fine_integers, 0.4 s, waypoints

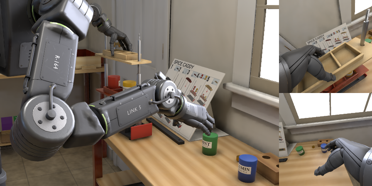R 371 -331 211, 45 54 -71, 77 -64 0, 72, tips 13 -3 105, 18 81 106, 3 82 105, -11 82 102, -24 83 89. L 550 236 329, -5 -29 -96, -99 17 0, 66, tips 13 0 104, 17 -79 105, 3 -79 105, -10 -78 102, -24 -80 90. Base. Camera -316 -956 526, 61 75 -24, 78 -63 1
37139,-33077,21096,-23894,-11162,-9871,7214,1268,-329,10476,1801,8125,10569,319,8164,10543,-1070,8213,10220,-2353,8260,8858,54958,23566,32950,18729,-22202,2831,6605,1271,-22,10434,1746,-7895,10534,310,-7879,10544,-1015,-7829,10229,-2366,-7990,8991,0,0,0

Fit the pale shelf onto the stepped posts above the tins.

37112,-33082,21115,-23871,-11176,-9868,7228,1301,-401,10470,1798,8141,10566,326,8128,10539,-1068,8229,10218,-2361,8255,8861,54929,23607,28808,18736,-22230,2702,5047,1242,-3877,9832,1728,-5741,10493,374,-6840,10435,-1043,-7375,10259,-2321,-7799,9072,4,-59,-3
